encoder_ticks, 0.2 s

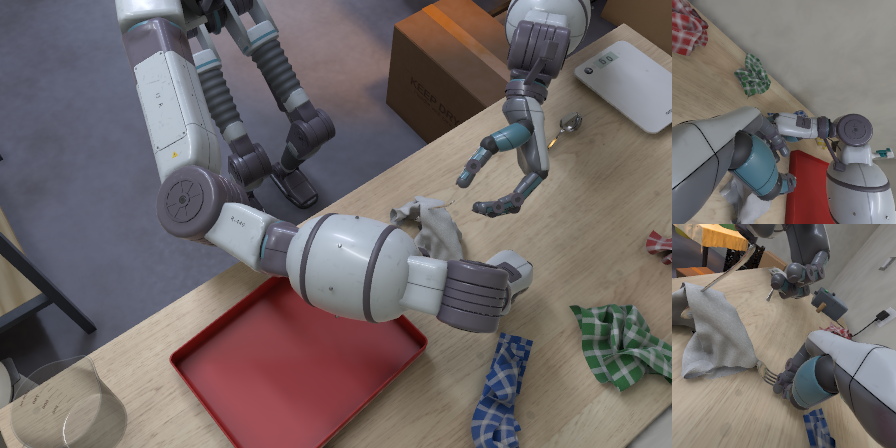R joints 112 21 -60 60 97 -84 -58, 904 -35 870, 1 1 -100, -4 100 1, 0, tips 16 59 150, 32 56 153, 4 66 154. L joints 104 47 -56 111 76 -51 111, 788 4 1023, 0 -96 -27, -86 -13 49, 30, tips 21 -33 154, 30 -83 154, 6 -83 155. Torso joints 280. Base. Camera 1069 -467 1790, -41 29 -87, 58 81 0
3325,2288,1370,2732,3152,1092,1394,0,16,59,150,32,56,153,4,66,154,3226,2581,1406,3309,2911,1464,3311,30,21,-33,154,30,-83,154,6,-83,155,280,0,0,2048

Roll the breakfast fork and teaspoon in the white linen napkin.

3322,2286,1368,2724,3151,1090,1390,0,20,61,149,32,58,153,5,63,154,3235,2580,1398,3306,2914,1462,3324,30,21,-32,153,30,-83,154,6,-83,155,278,0,0,2048
